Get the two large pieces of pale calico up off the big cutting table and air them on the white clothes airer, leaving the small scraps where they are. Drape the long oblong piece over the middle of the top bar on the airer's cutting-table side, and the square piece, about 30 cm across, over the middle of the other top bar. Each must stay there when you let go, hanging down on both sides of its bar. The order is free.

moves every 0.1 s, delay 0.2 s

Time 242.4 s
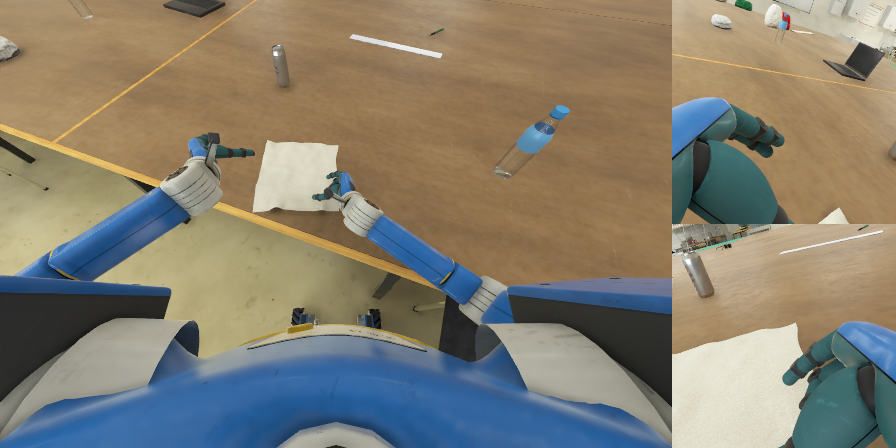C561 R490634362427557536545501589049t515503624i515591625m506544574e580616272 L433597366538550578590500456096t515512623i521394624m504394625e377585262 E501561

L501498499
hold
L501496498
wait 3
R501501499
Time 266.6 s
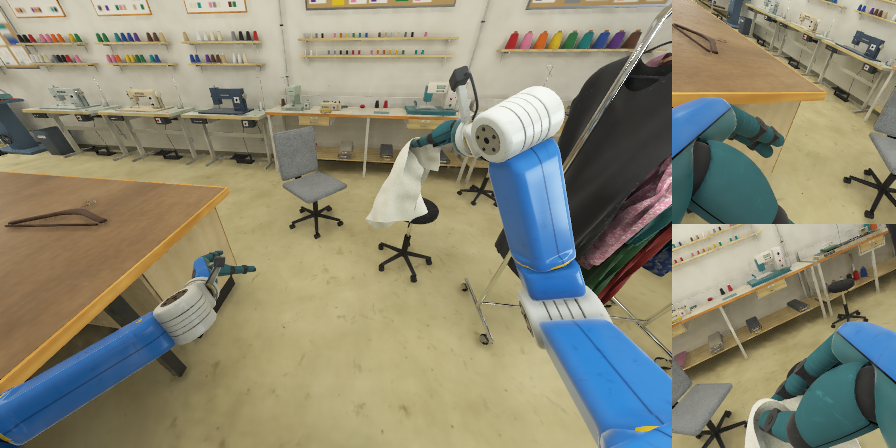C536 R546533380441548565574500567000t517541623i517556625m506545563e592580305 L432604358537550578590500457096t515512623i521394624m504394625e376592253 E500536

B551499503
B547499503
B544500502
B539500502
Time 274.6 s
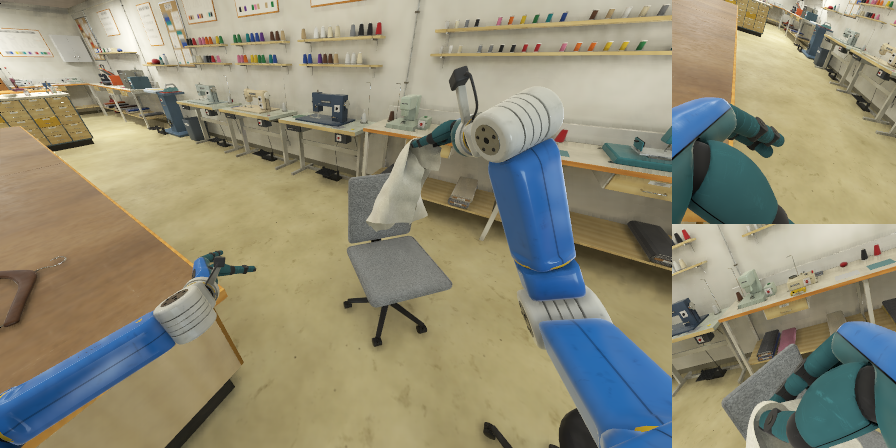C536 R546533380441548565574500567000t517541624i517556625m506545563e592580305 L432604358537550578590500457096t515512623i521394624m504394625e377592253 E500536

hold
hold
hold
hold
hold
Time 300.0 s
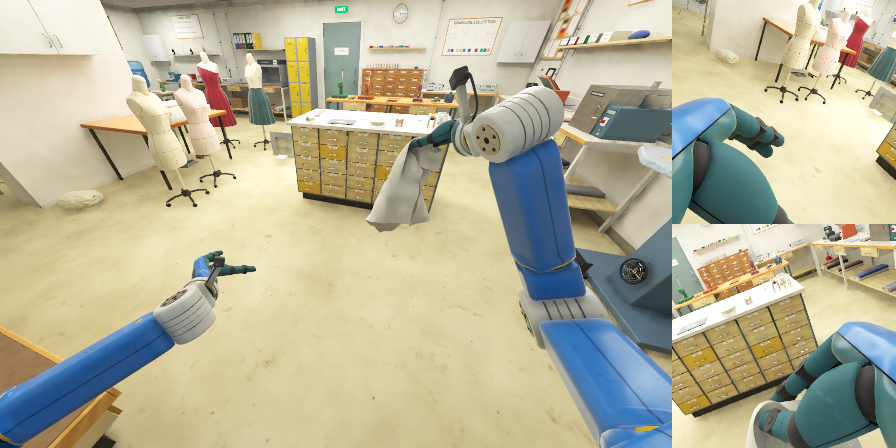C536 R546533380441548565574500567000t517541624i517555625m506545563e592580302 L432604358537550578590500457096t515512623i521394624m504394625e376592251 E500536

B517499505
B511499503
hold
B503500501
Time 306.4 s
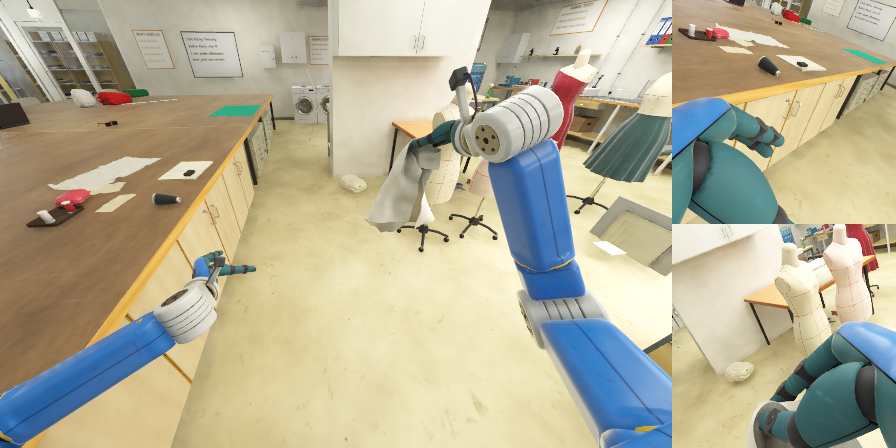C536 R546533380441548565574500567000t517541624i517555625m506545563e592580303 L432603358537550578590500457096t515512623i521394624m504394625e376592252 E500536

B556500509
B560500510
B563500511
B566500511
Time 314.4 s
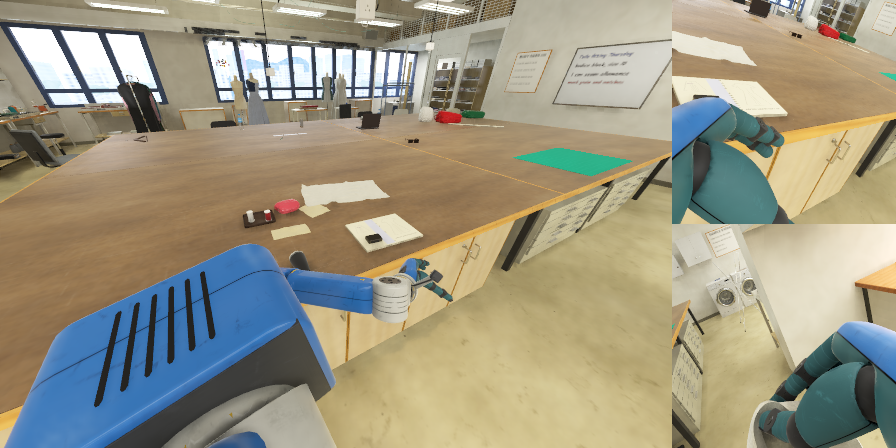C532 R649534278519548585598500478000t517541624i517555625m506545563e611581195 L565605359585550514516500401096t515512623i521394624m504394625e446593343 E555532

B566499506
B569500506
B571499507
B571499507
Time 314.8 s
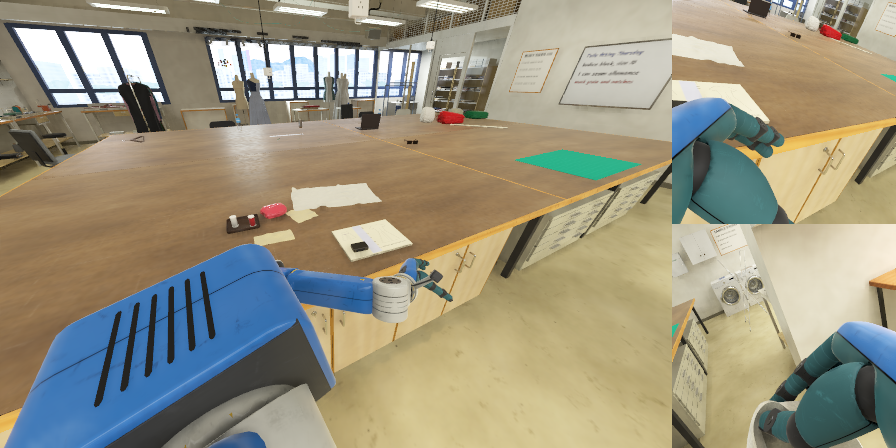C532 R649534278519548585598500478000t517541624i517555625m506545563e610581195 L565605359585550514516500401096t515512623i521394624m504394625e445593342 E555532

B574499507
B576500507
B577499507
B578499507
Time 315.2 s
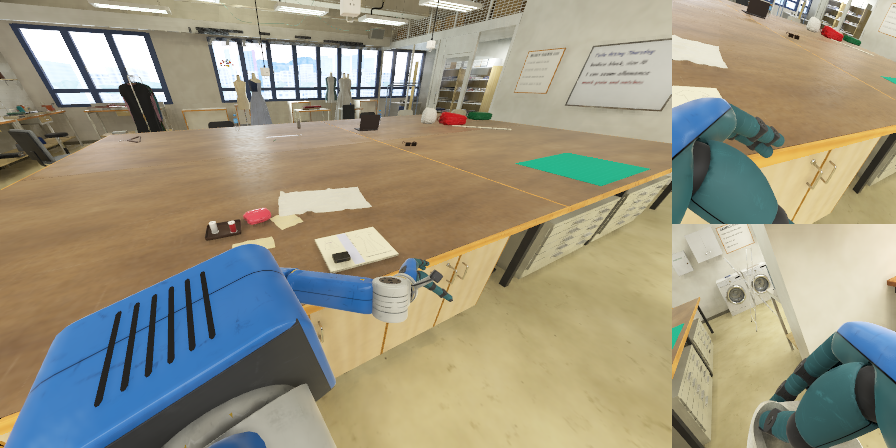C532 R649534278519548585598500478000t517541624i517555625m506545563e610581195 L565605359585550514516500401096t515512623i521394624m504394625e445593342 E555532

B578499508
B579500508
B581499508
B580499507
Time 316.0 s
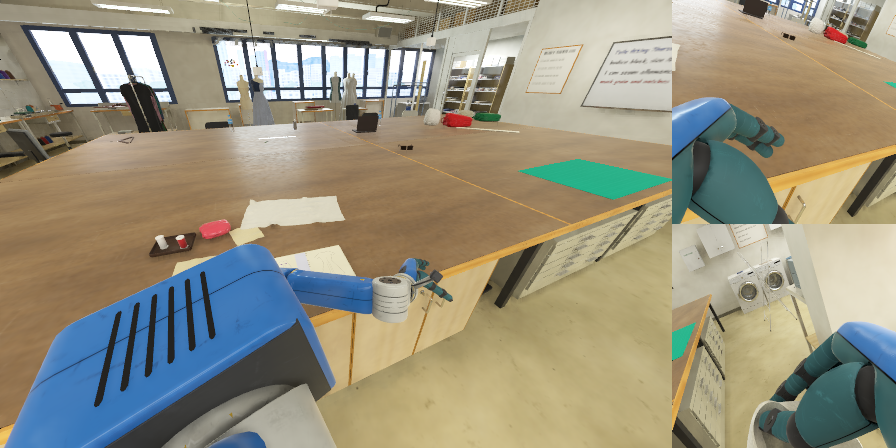C532 R648535278519548585598500478000t517541624i517555625m506545563e609581194 L565605359585550514516500401096t515512623i521394624m504394625e444593342 E555532

B579499507
B577499507
B577499508
B576499507
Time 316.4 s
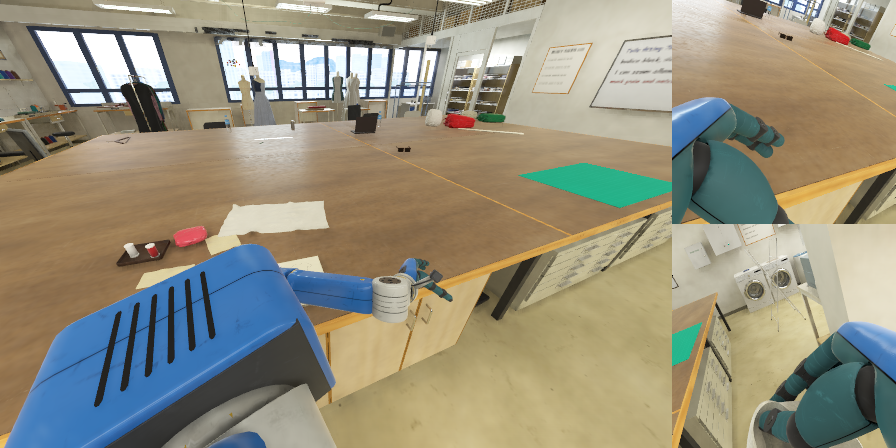C532 R648534278519548585598500478000t517541624i517555625m506545563e610581194 L565605359585550514516500401096t515512623i521394624m504394625e444593342 E555532

B576500507
B573500507
B572499507
B569499507
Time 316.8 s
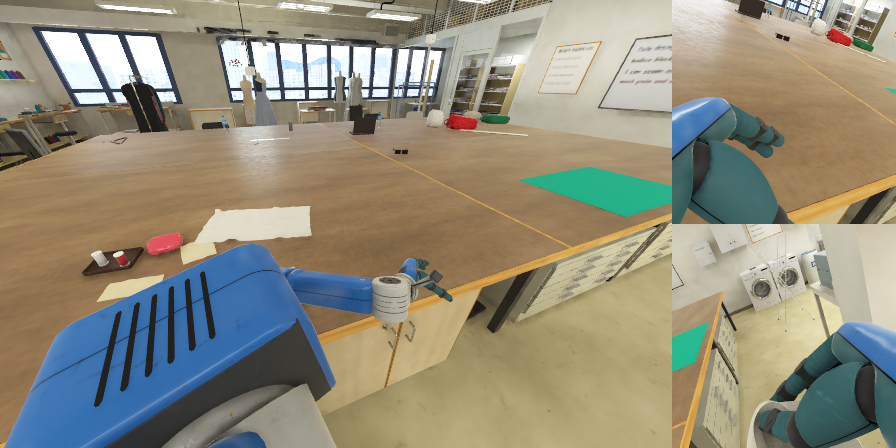C532 R648534278519548585598500478000t517541624i517555625m506545563e610581195 L565605359585550514516500401096t515512623i521394624m504394625e444593342 E555532

B566499506
B564499506
B562499506
B561500506
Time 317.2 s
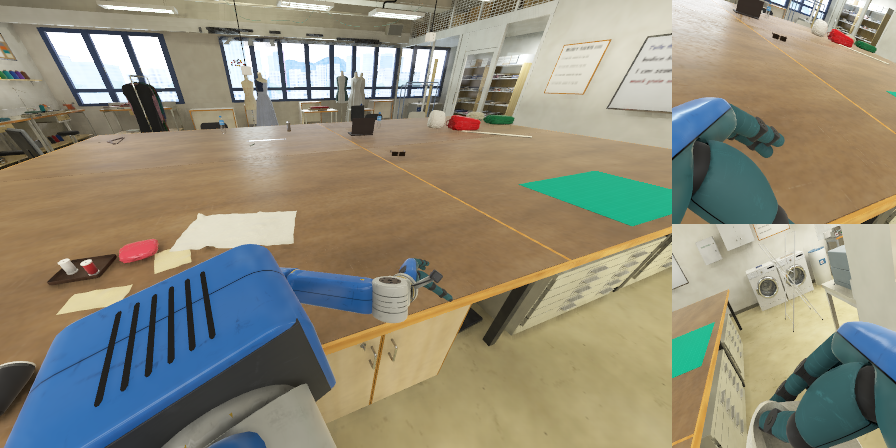C532 R648535278519548585598500478000t517541624i517555625m506545563e610581195 L565605359585550514516500401096t515512623i521394624m504394625e445593342 E555532

B557500505
B554499505
B551499505
B548499505
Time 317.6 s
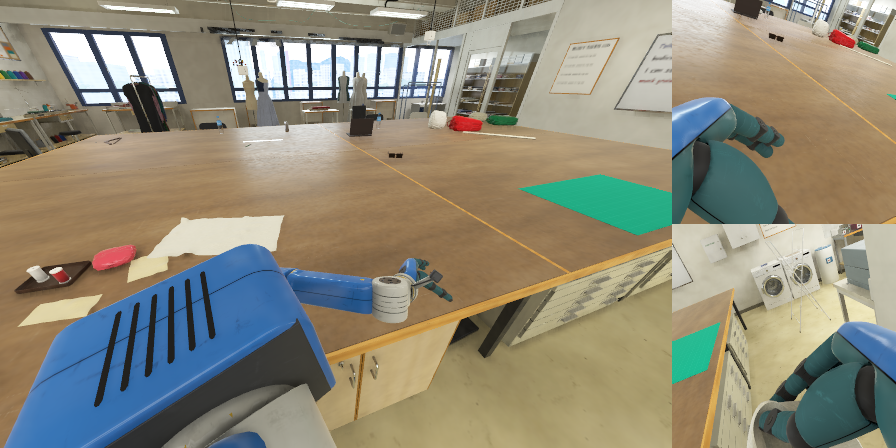C532 R648535278519548585598500478000t517541624i517555625m506545563e610581195 L565605359585550514516500401096t515512623i521394624m504394625e445593342 E555532

B545500504
B542499504
B539500503
B535499503
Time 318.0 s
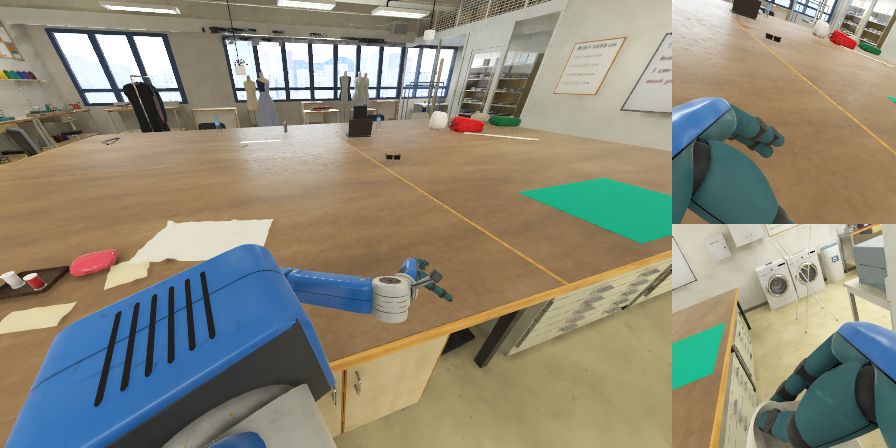C532 R648534278519548585598500478000t517541624i517555625m506545563e611581196 L565605359585550514516500401096t515512623i521394624m504394625e446593343 E555532

B531500503
B527499503
B524500502
B520500502
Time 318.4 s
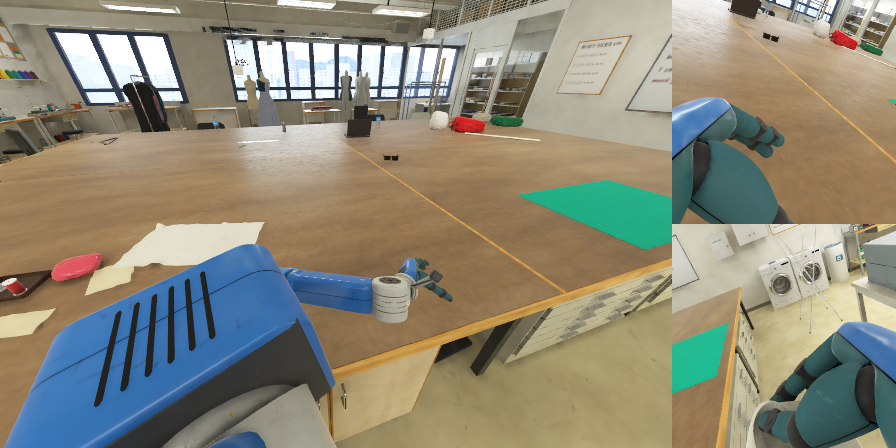C532 R648535278519548585598500478000t517541624i517555625m506545563e612581196 L565605359585550514516500401096t515512623i521394624m504394625e446593343 E555532

B515500502
B512500501
B508500501
B504500500
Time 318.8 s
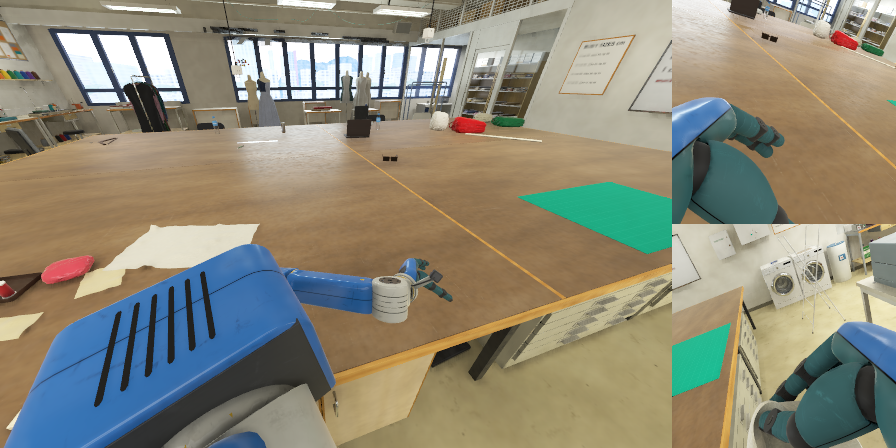C532 R648535278519548585598500478000t517541624i517555625m506545563e612581196 L565605359585550514516500401096t515512623i521394624m504394625e447593343 E555532

hold
hold
hold
hold
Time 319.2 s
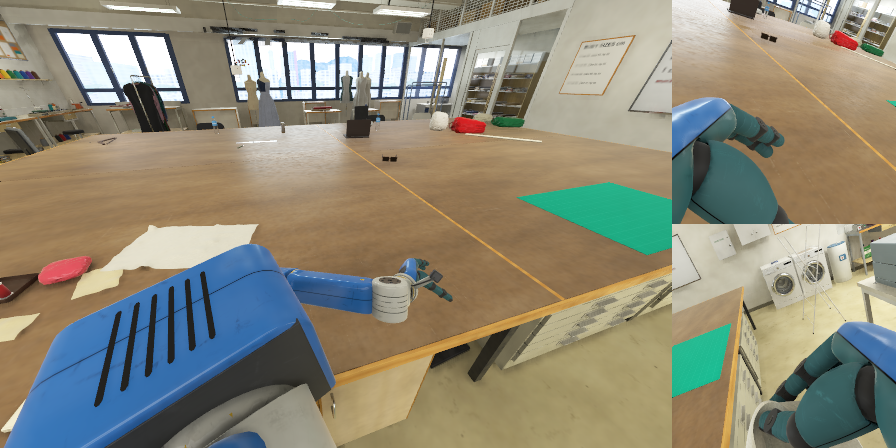C532 R648534278519548585598500478000t517541624i517555625m506545563e613581197 L565605359585550514516500401096t515512623i521394624m504394625e447593344 E555532

hold
hold
hold
hold
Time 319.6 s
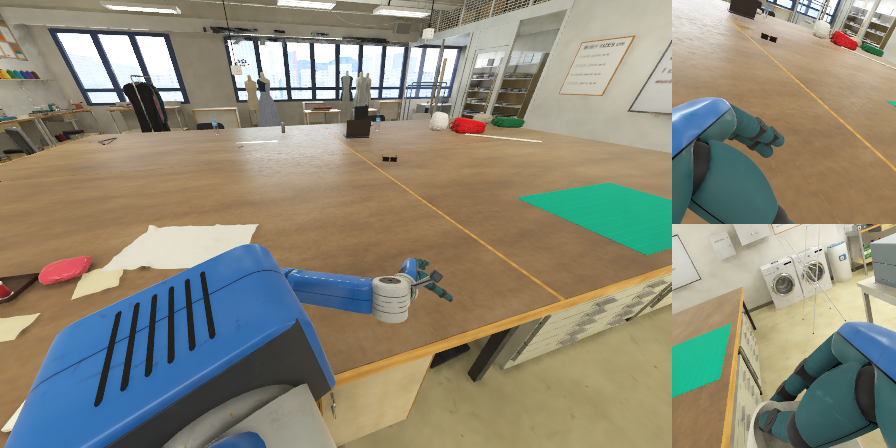C532 R648534278519548585598500478000t517541624i517555625m506545563e613581197 L565605359585550514516500401096t515512623i521394624m504394625e447593344 E555532

hold
hold
hold
hold
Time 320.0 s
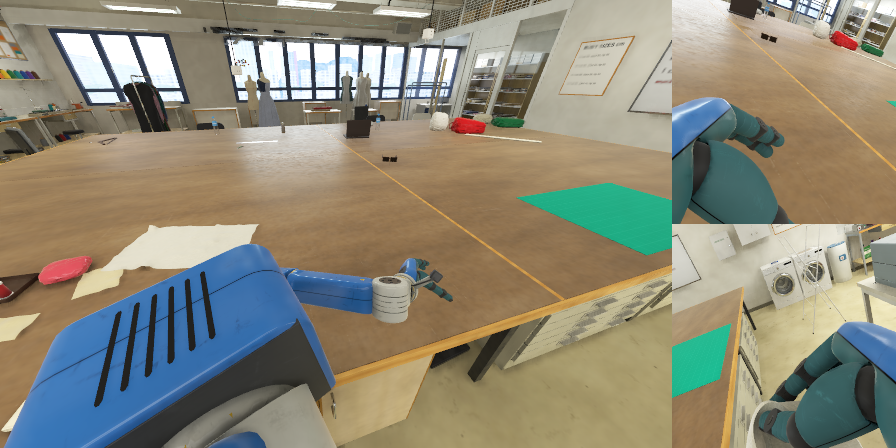C532 R648534278519548585598500478000t517541624i517555625m506545563e613581197 L565605359585550514516500401096t515512623i521394624m504394625e448593344 E555532

hold
hold
hold
hold
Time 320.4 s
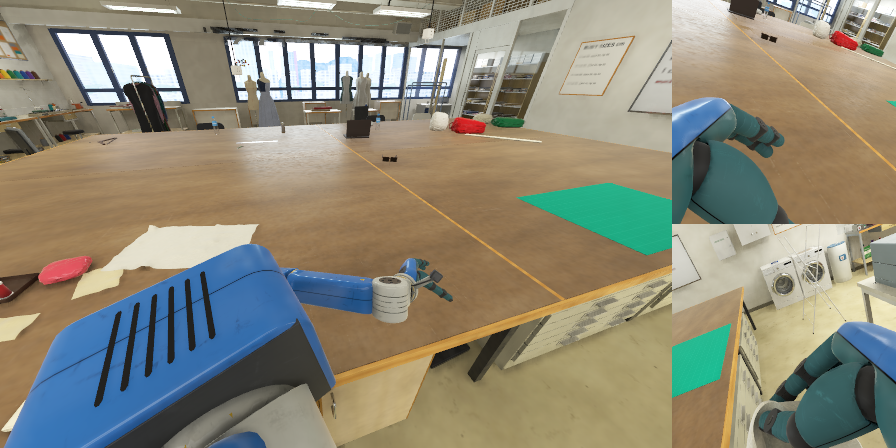C532 R648534278519548585598500478000t517541624i517555625m506545563e613581197 L565605359585550514516500401096t515512623i521394624m504394625e448593344 E555532

Li499500500m500504500
Li498500500m500524497
Li496500500m501550480
Li495500500m502554456
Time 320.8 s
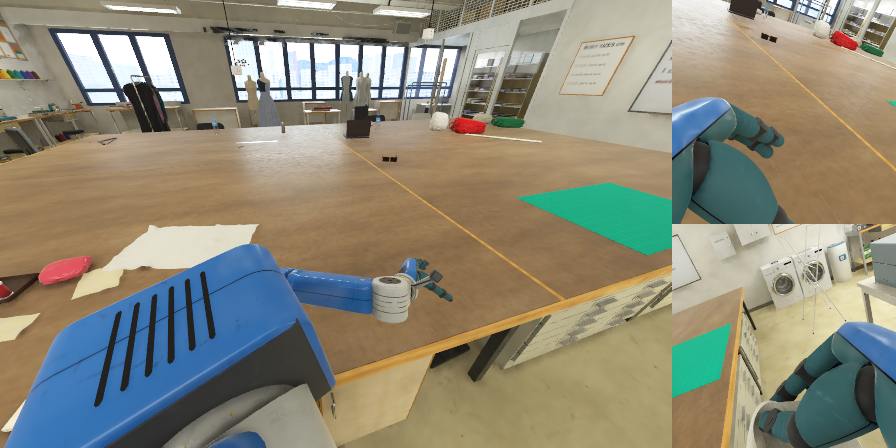C532 R648534278519548585598500478000t517541624i517555625m506545563e613581197 L565605359585550514516500401096t515512623i521394624m504397625e448593344 E555532

Lm501534457
Lm501512474
hold
Lm501501495
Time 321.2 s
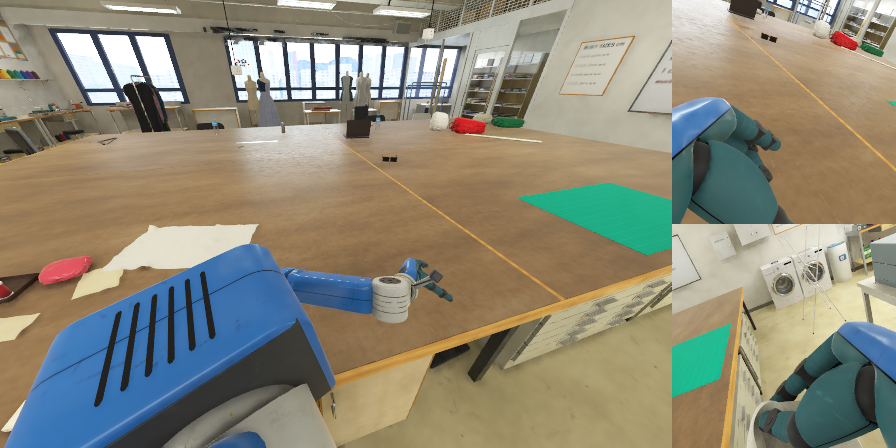C532 R648534278519548585598500478000t517541624i517555625m506545563e613581197 L565605359585550514516500401072t515512623i516396624m506455582e448593344 E555532

hold
Lt500497501i500504501m500500497
L492499504500498500500t500488501i500513501
L484499511500495500500t500489501
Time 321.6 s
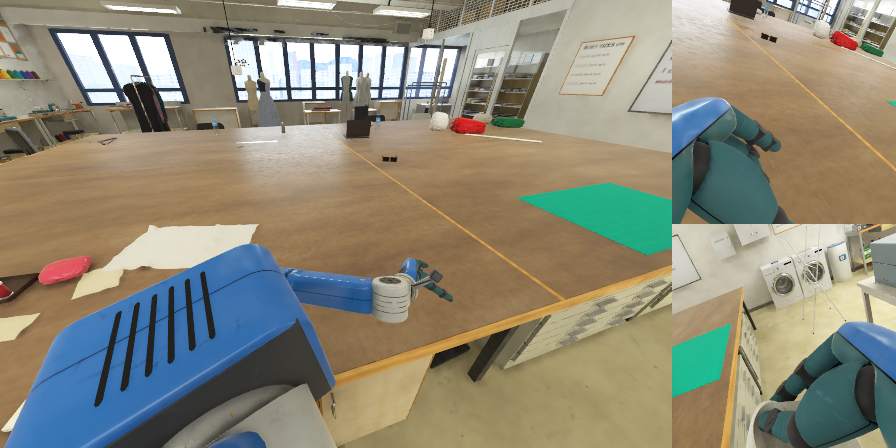C532 R648534278519548585598500478000t517541624i517555625m506545563e613581197 L565605359585550514516500401071t515512623i515397625m507456575e448593344 E555532

L472500521500491500500t500491500i500505499e481491497
L463501528499488500500t500492501i500503501m500500499e475487496
L457501532499486500500t500497500i499500500m500501500e473484495
L457501533499485501500t500493500i500507500m500500499e475497488
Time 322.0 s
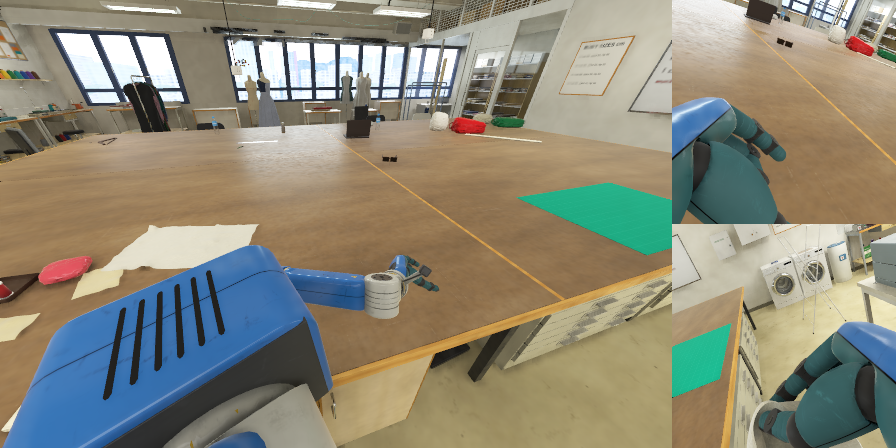C532 R648534278519548585598500478000t517541624i517555625m506545563e613581197 L557606365584550521525500403052t515500624i515409626m506456574e443591343 E555532

L457501533500485501500t501485500i501516499m500500497e477503484
L457502533500485501500t500501499i500498499m500500501e479506483
L458501533500485500500t500506500m500500501e482509482
L458501534499485500500e485506485
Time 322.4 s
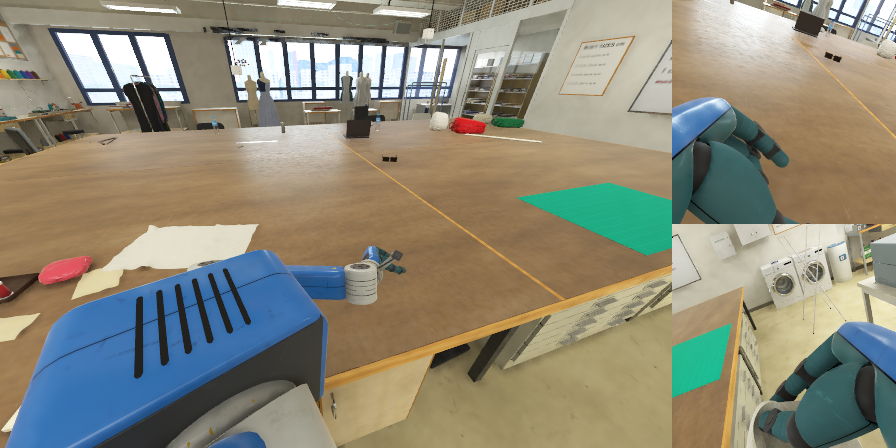C532 R648534278519548585598500478000t517541624i517555625m506545563e613582197 L539607380578551537544498410035t516488625i516420626m506456572e432588339 E555532

L457501534499485500500e486499489
L457501533500485501500e487495493
L458501533500485501500e490498493
L459500533500485501500e495510489
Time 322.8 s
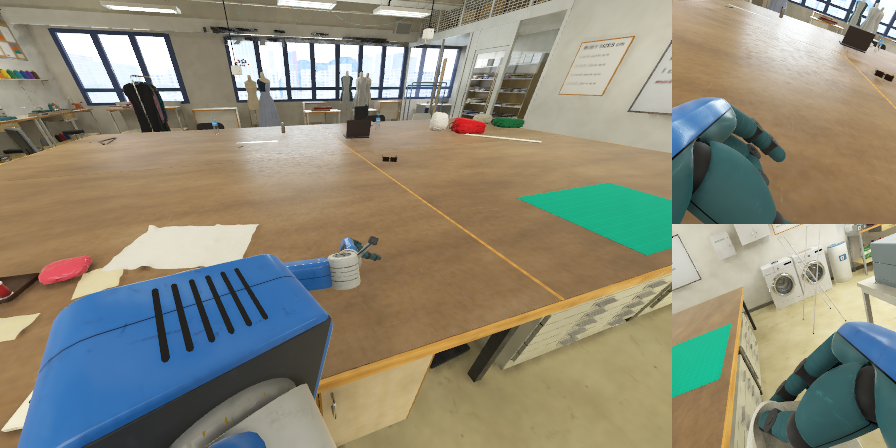C532 R649534278519548585598500478000t517541624i517555625m506545563e613581197 L521608394568552551561497421049t516497625i515410625m506456574e424589333 E555532

L458501531500485500500e497513488
L456503529499485500500e496508490
L454504525499486501500e493501492
L453505520500487501500e491499492
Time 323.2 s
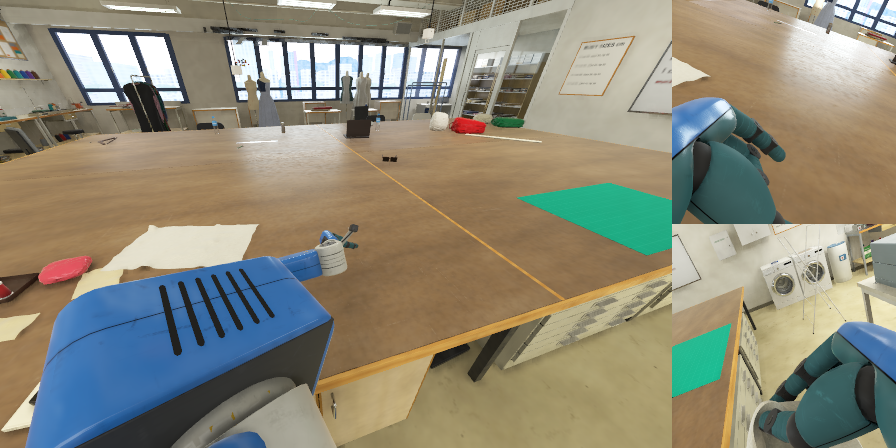C532 R649534278519548585598500478000t517541624i517555625m506545563e613581197 L504609408556553564576497435049t516497625i515410625m506456574e421591328 E555532

L451507514500487501500e489499489
L449507511500487500500e488499487
L448508508500487500500e488499486
L448509507500488500500e490506483
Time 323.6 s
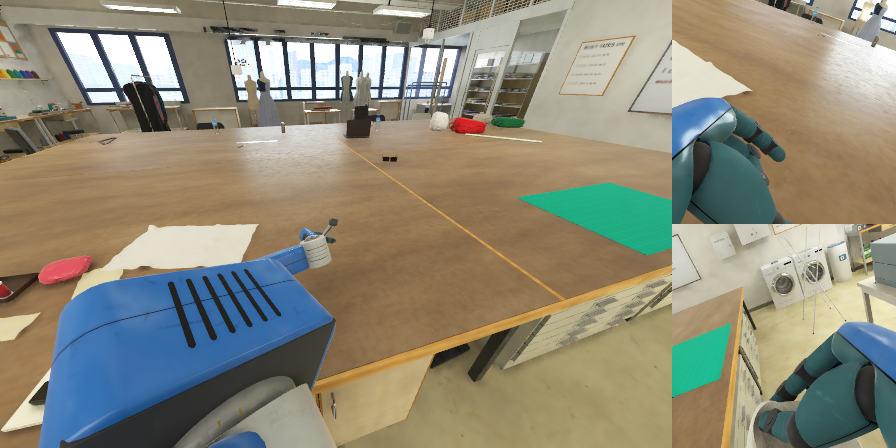C532 R649534278519548585598500478000t517541624i517555625m506545563e613582197 L484612417543554572587497450049t516497625i515410625m506456574e417591324 E555532

L448508506500488501500e496515480
L448509506499488501500
L447509506499487501500
L446509506500487500500e494501490
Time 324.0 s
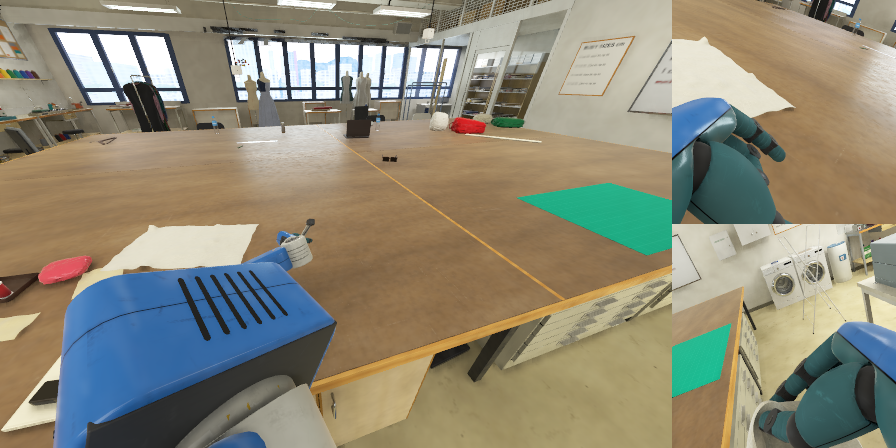C532 R649534278519548585598500478000t517541624i517555625m506545563e614582197 L462616420530555578594497466049t516497625i515410625m506456574e413593317 E555532

L447509506500487500500e495500492
L448509506500488501500e496499495
L448509506500488501500e498500497
L447510506500487501500e499500498
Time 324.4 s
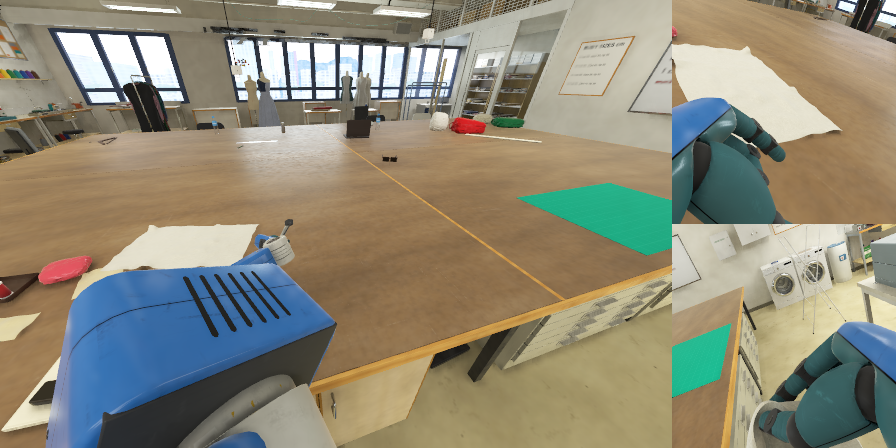C532 R649534278519548585598500478000t517540624i517555625m506545563e614582197 L440621423516556581598497483049t516497625i515410625m506456574e411595312 E555532

L448509506499487500500e501500501
L448509507499488500500e502500503
L448510507500488500500e503500506
L449512507500488501500e505500509
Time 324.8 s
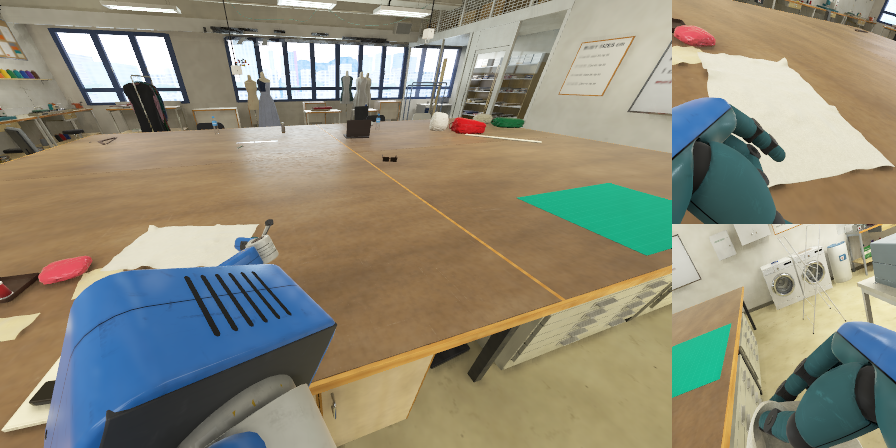C532 R649534278519548585598500478000t517540624i517555625m506545563e614582197 L418626426501557582600497500049t516497625i515410625m506456574e410594311 E555532

L452515508500489501500e508501512
L454519510500491501500
L459522510500495500500
L466523509
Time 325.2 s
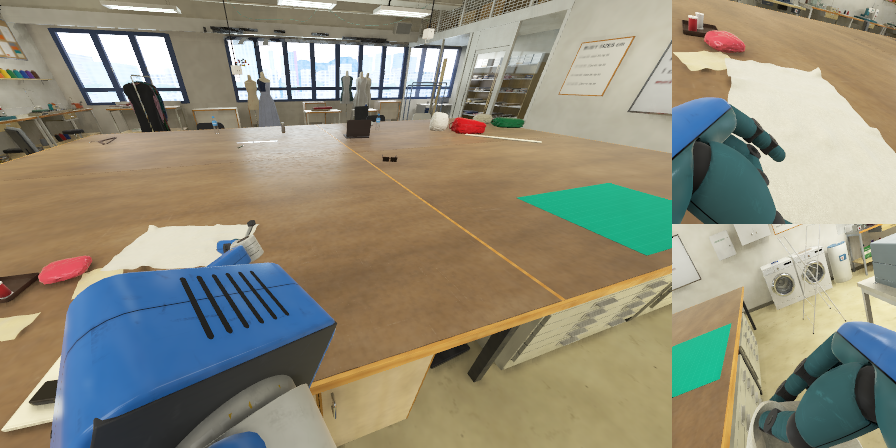C532 R649534278519548585598500478000t517540624i517555625m506545563e614581197 L396632430488557581599498516049t516497625i515410625m506456574e412594314 E555532

L475520507
L483515505
L491508502
L497501500
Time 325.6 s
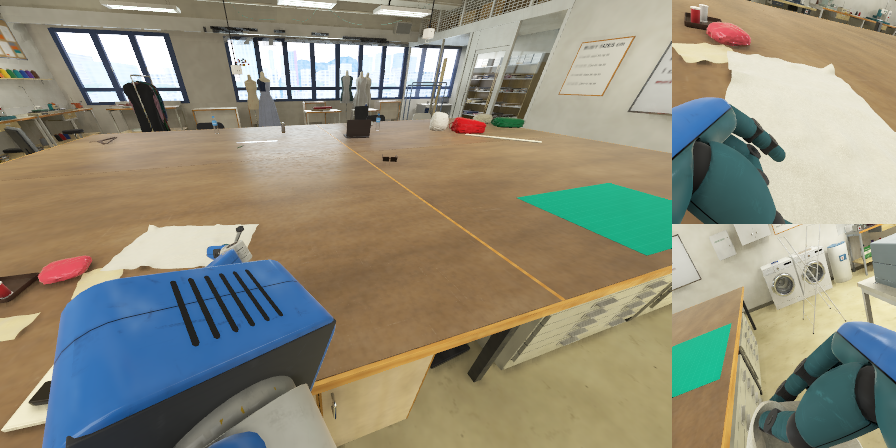C532 R649534278519548585598500478000t517540624i517555625m506545563e614581197 L384642434486557581598498519049t516497625i515410625m506456574e416596318 E555532

hold
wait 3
L500498500
hold
hold
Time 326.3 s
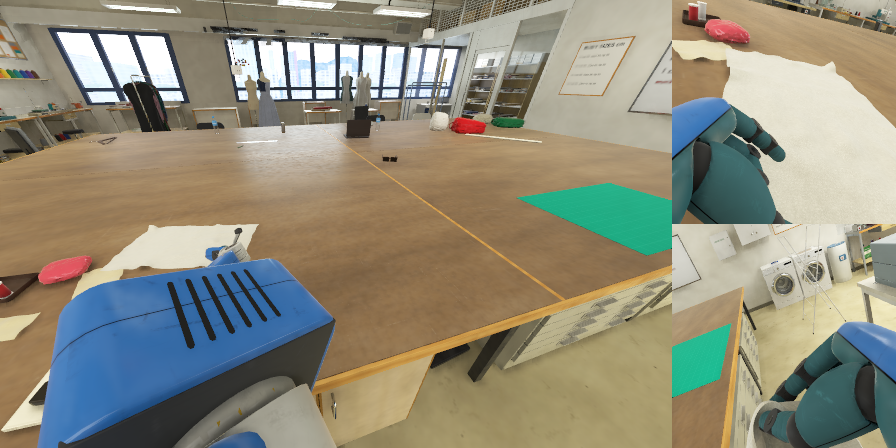C532 R649534278519548585598500478000t517540624i517555625m506545563e614582197 L382643434486557581598498519049t516497625i515410625m506456574e418596320 E555532

hold
L501501497
L504507494
L505513492
L503517494
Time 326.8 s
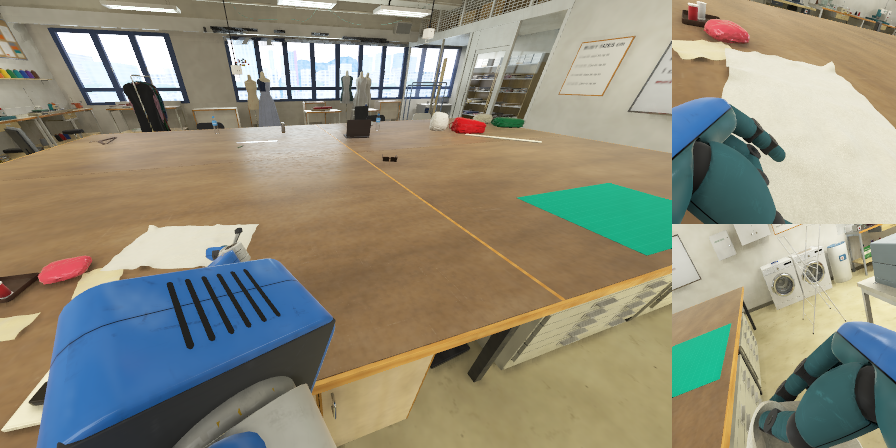C532 R649534278519548585598500478000t517540624i517555625m506545563e614582197 L382643435486557581598498519049t516497625i515410625m506456574e418596320 E555532

L501516498
L500512499
L500510498
Lt498500499
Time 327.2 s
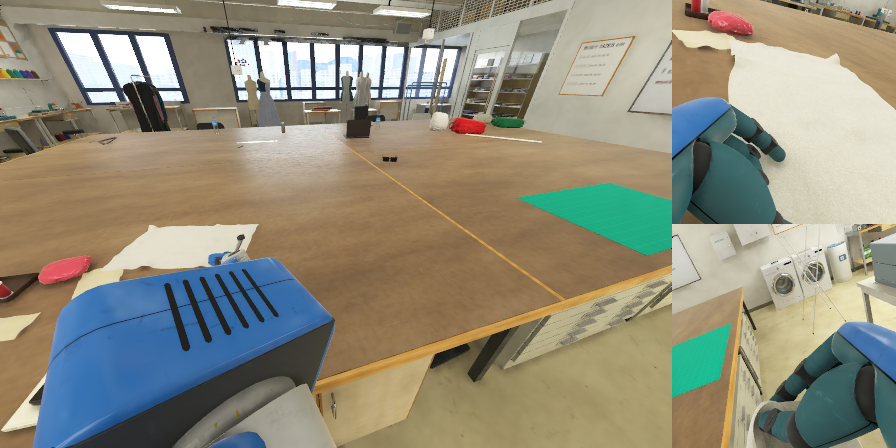C532 R649534278519548585598500478000t517540624i517555625m506545563e614582197 L383649433485557581598499519049t516497625i516409625m506456574e420599320 E555532

L499509499
L498510499t496501499
L498510499t495501500
L498511499t494501500i496502501
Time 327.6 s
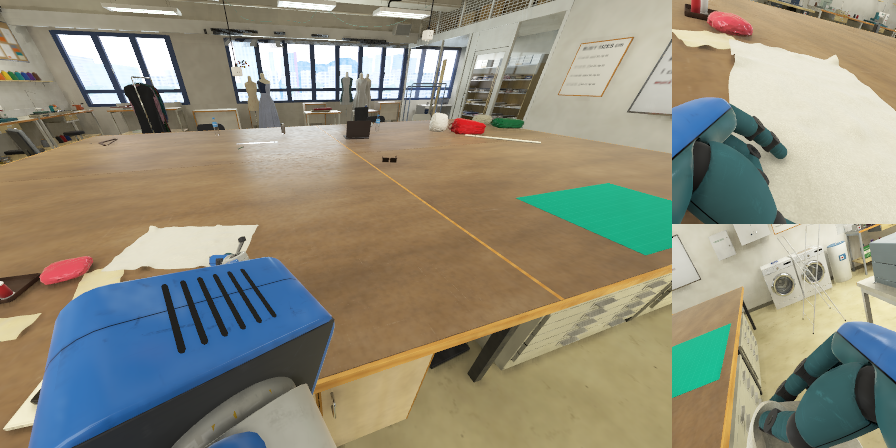C532 R649535279519548586598501478000t517540624i517555625m506545563e613582198 L383650434485556581598499518049t518497624i518408625m506456574e421600321 E555532

Lt495494500i496508500
L498512500t496495500i497506500
L498512500i497505500
Lt496494500i497506500
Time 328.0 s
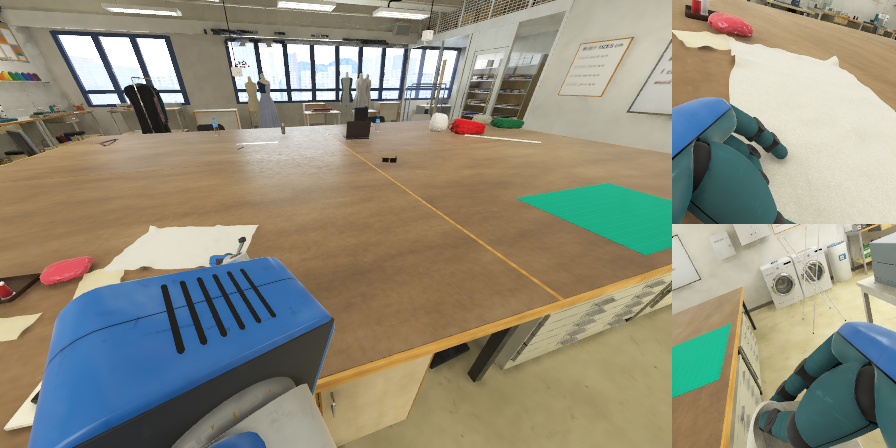C532 R649535279519548586598501478000t517540624i517555625m506545563e613582198 L383650434485556582598500519049t519497624i518408626m506456574e421600322 E555532

L498512500
hold
L498513500i497507500
Lt496495500
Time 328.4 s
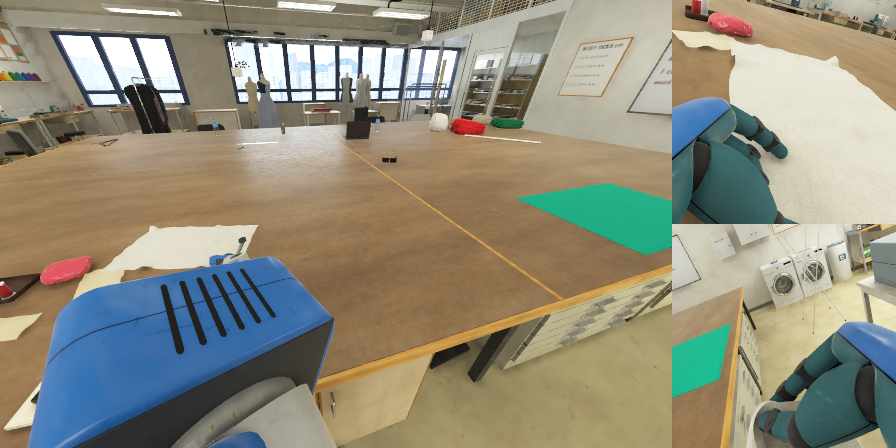C532 R649535279519548586598501478000t517540624i517555625m506545563e613582199 L383650434485556582598500518047t519495624i518409625m506456574e421600322 E555532

hold
Lt495496500i496506500
Lt496483499i497519500m500500498
Lt497470496i498532497m500500497
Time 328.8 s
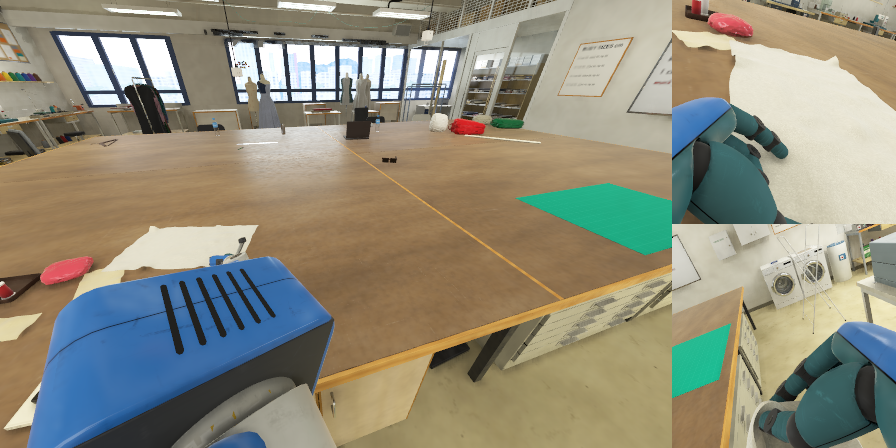C532 R649535279519548586598501478000t517540624i517555625m506545563e613582199 L383651434485556582598500518046t520494624i519409625m506456574e421600322 E555532

Lt498465493i499539494m500500497
Lt499471492i500536491m500500497
Lt500479493i501530490m500500497
Lt500485495i501520492m500500497
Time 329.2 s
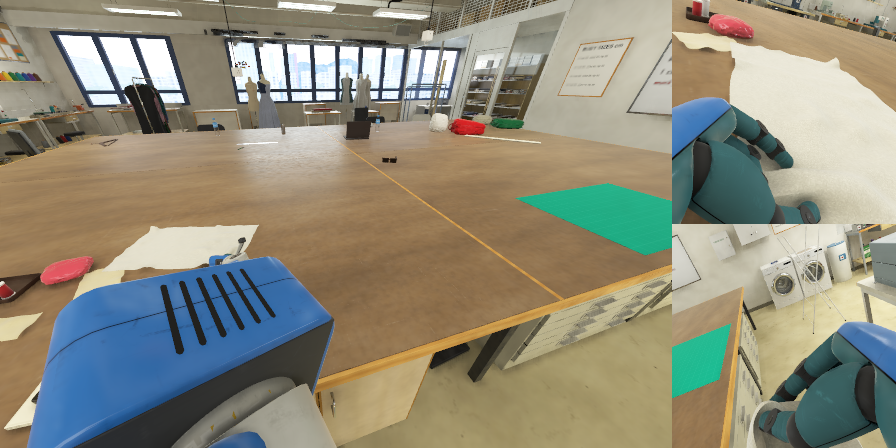C532 R649535279519548586598501478000t517540624i517555625m506545563e613582199 L382650434484556582598501519012t519469622i519428625m506456571e421600322 E555532

Lt499486495i500518493m500500497
Lt499486495m500500497
Lt500485494i501520492m500500497
L500514499t501483493i504521491m500500497
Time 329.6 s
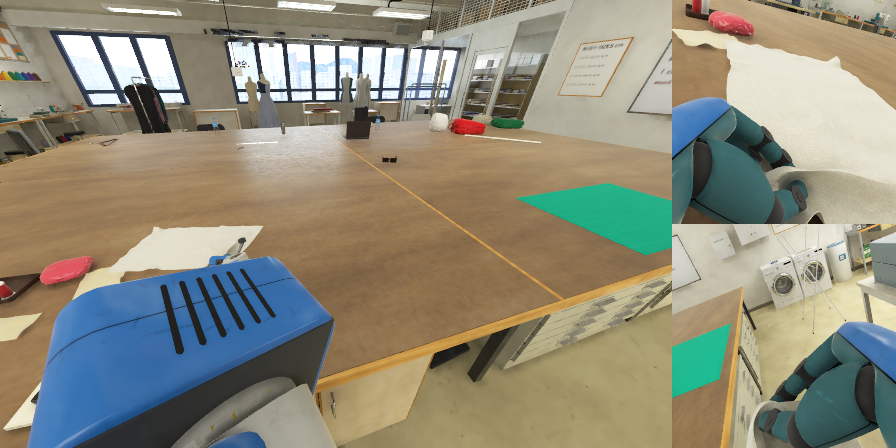C532 R649535279519548586598501478000t517540624i517555625m506545563e613582199 L383651434485556582598500519000t519457619i519443622m506456567e421600322 E555532

R497497504 L500513499t501482492i504522490m500499498
R497495504e500496500 L500511499t502481491i505523489m500499498e504499501
R497491504e500493500 L499506500t502480491i504524489e504495501
R497487503e500489500 L499500500e504490502
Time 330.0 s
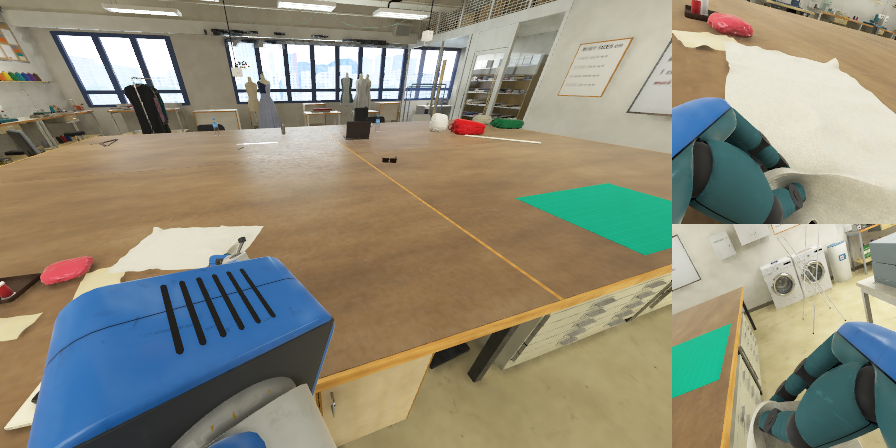C532 R649534279519548586598501478000t517540624i517555625m506545563e613582199 L383650434485556582598500518000t517457620i517443623m506456564e421600322 E555532

R497483502e500485500 L500494500e502486501
R498479501e500480500 L500485500t502478490i505525488e502481502
R499476499e500477500 L499476499t501480491i504523489e501477501
R500473497e500475500 L499471498t501487495i503517493m500499499e499475500
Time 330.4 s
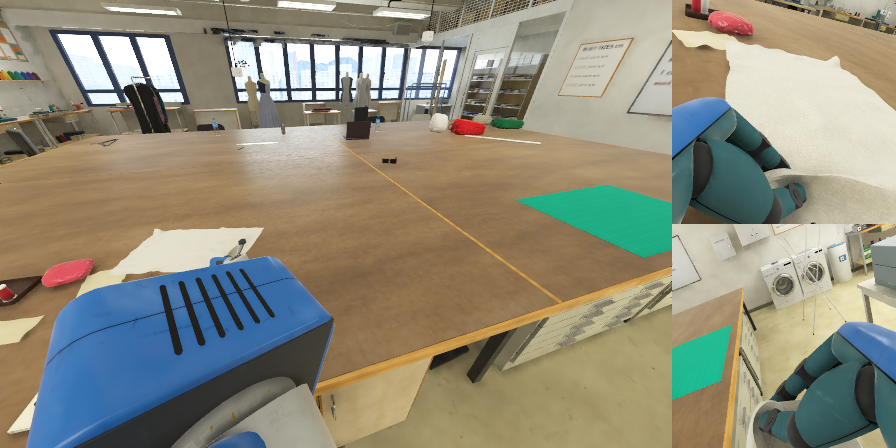C532 R649534279519548585598500478000t517540624i517555625m506545563e613581197 L383654433485557581598499519000t517457621i517444623m506455563e422601321 E555532

R500470496e501473502 L500468497t500493498i502510496e497475499
R500472496e501474501 L500470498e498476500
R500473498e501475501 L500472499e500477500
R500476498e500477500 L500475499m500501501e501478501
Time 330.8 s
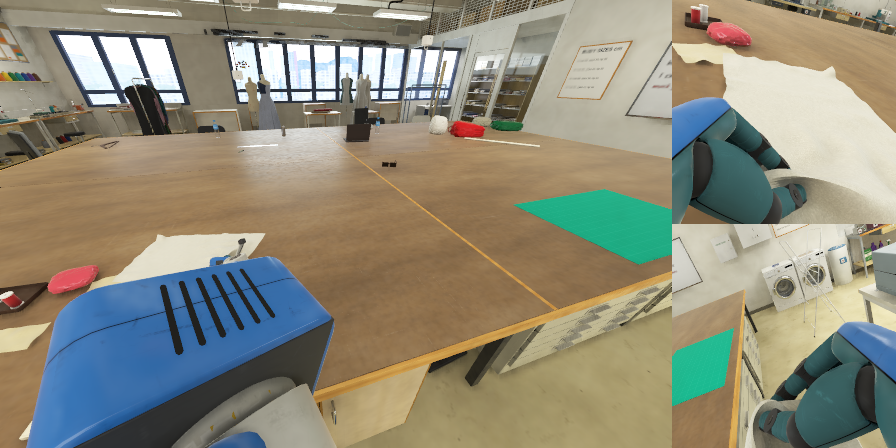C532 R649533278519548585598500478000t517540624i517555625m506545563e614581197 L383653433486557581598498519000t517458622i516444624m506454562e422600320 E555532

R500476498e500478501 L500476499e501477501
R500477498e500478500 L500476498e501477502
R500476498e500477501 L500475498e501477501
R500476498e500477501 L500474498e501477501
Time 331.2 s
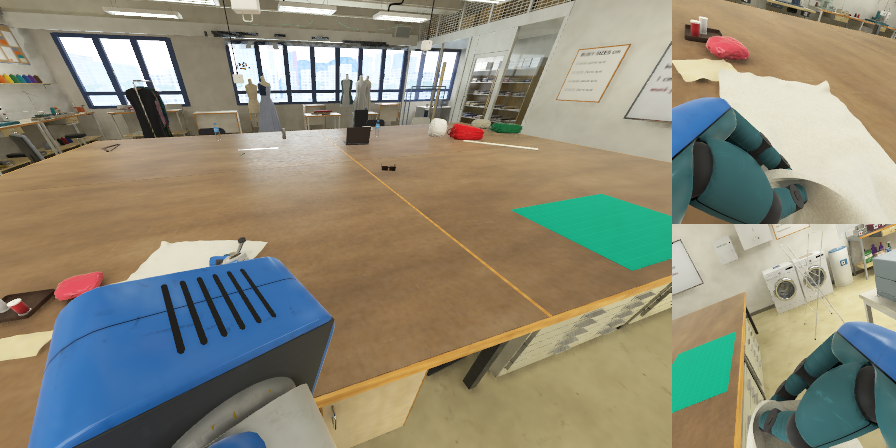C532 R649532278519548585598500478000t517540624i517555625m506545563e614580197 L384653433486557581598498519000t517458622i517443624m506455562e422600320 E555532

R500475498e500477501 L499474499e501477502
R499476498e500477500 L500475499e501477502
R499476498e500477500 L500476499e501478502
R499477498e500478500 L500476498e501478501
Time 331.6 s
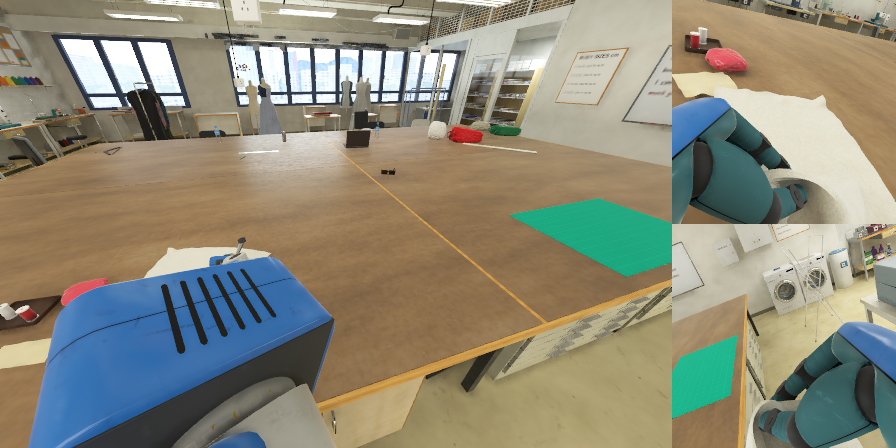C532 R649533278519548585598500478000t517540624i517555625m506545563e614580198 L383652433486557581598498519000t517458622i517443624m506455562e421600320 E555532

R500476498e500477501 L500475498e501477501
R500477498e500478500 L500476498e502477502
R500476497e500477500 L500475499e501477502
R500477497e500478500 L500476499e501478502
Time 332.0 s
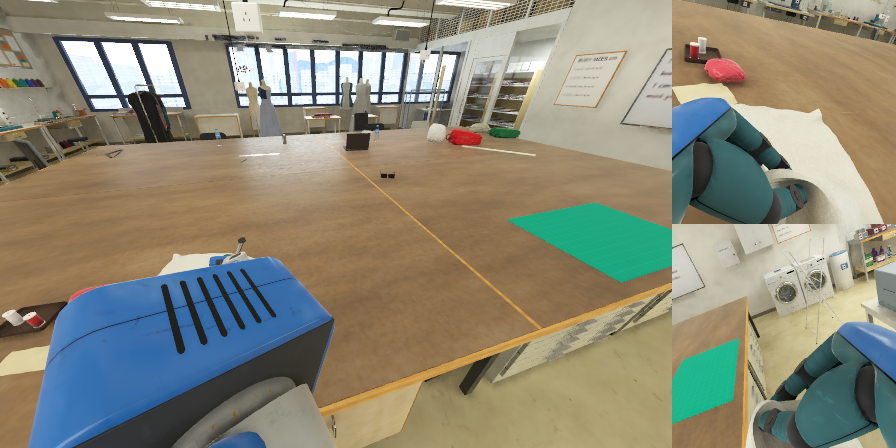C532 R649533278519548585598500478000t517540624i517555625m506545563e614580197 L384653433486557581598498519000t517458622i517443624m506455562e421600320 E555532

R500476498e500477501 L500475498e501478501
R500475498e500477501 L500475498e501477501
R499475498e500477501 L500475498e501477501
R499476497e500478501 L499475498e501477502
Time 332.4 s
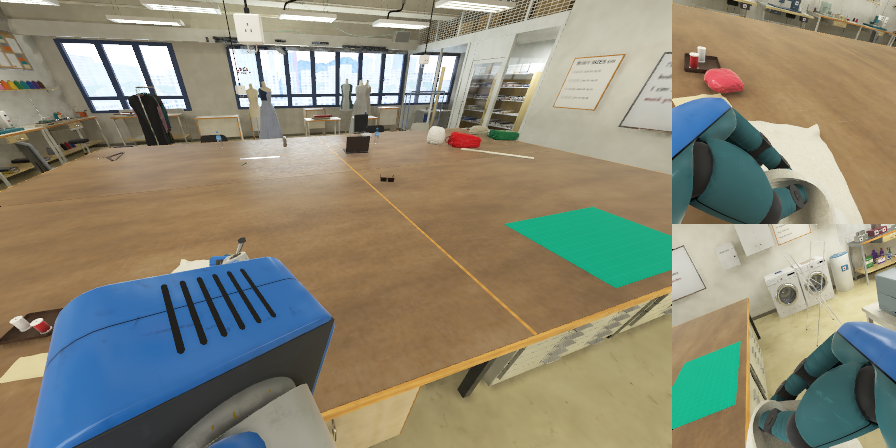C532 R649533278519548585598500478000t517540624i517555625m506545563e614580197 L384653433486557581598498519000t517458622i517443624m506455562e422600320 E555532

R499476498e500477501 L499475498e501477501
R500475498e500476501 L500474499e501477501
R500477498e500477500 L500476499e501478502
R500477497e500478500 L500476498e501478502
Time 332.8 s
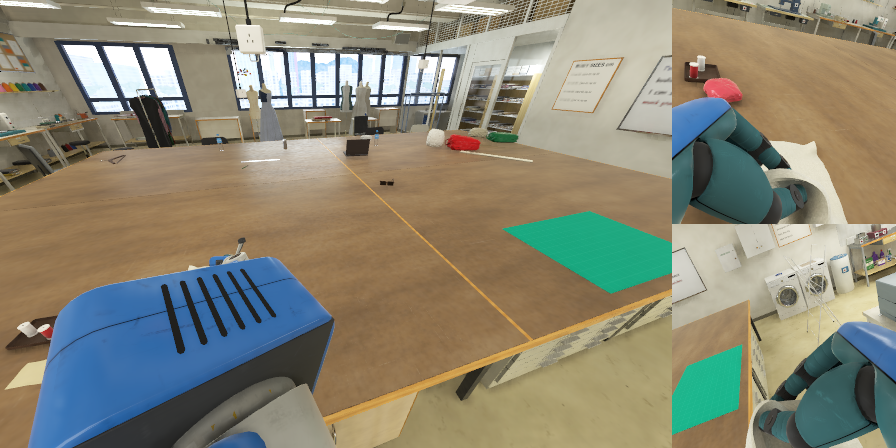C532 R649533278519548585598500478000t517540624i517555625m506545563e614580197 L383653433486557581598498519000t517458622i517443624m506455562e422600320 E555532

R500476497e500477501 L500475498e501477501
R499475497e500477501 L500474498e501477501
R499475498e500477501 L500474498e501477502
R499478498e500478500 L500477498e502478502
